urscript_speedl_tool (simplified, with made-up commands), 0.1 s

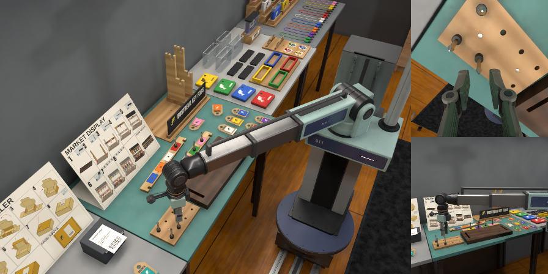R -98 1250 909, 0 100 0, -27 0 96, 26. Base. Camera 2148, 0 68 73, 100 0 0

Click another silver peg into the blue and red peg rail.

speedl(in_tool([-0.002, 0.000, 0.092, 0.00, 0.00, 0.00]), a=5)
rq_move(186)
set_base([0.000, 0.000, 0.00])
